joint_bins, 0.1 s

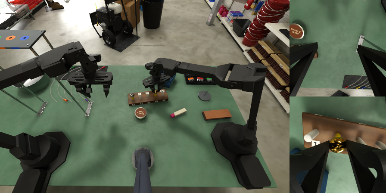R joints 52 28 79 -1 74 32, 358 -96 836, 0 -1 -100, -34 94 -1, 27. L joints 60 -2 90 1 95 59, 227 177 997, -5 4 -100, 1 100 4, 66. Camera -88 -4 1418, 57 -3 -82, -6 -100 0

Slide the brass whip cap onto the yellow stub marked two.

128 129 129 128 126 128 64 128 128 128 128 128 128 255
